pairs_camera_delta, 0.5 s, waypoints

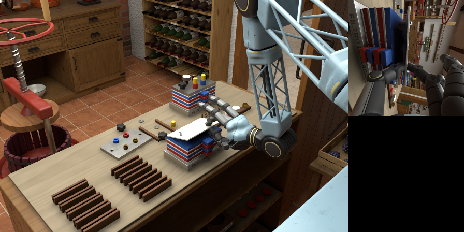R 134 39 1248, -68 -15 72, -16 -92 -35, 0, tips 0 -12 175, 30 94 176, 0 9 178, -30 98 175. Base. Camera 810, -1 -86 -51

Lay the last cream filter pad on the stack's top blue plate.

position x=+6 y=+3 z=-7 rotation rx=-5.1 ry=+4.3 rz=-4.4 grip=+5 thumb thumb_x=+0 thumb_y=-5 thumb_z=+0 index index_x=+0 index_y=+4 index_z=-2 middle middle_x=+0 middle_y=+5 middle_z=+0 ring ring_x=+0 ring_y=+4 ring_z=-2 | base forward=+0 left=+0 turn_left=+0.0
